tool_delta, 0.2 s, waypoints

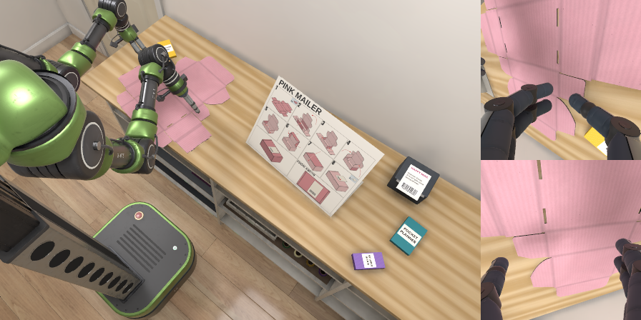R -217 1020 815, 5 95 31, -70 -19 69, 126, tips 0 -75 146, 12 74 147, -12 74 147. L -392 1025 1018, 46 81 -36, -48 57 66, 19, tips 0 19 145, 12 -18 147, -12 -18 147. Base. Camera 1117, 0 88 47, 100 0 0

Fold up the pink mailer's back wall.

R494490513501501501500i500500500m500500500 L492508510500500500501t500500500i500500500m500500500 B500500500
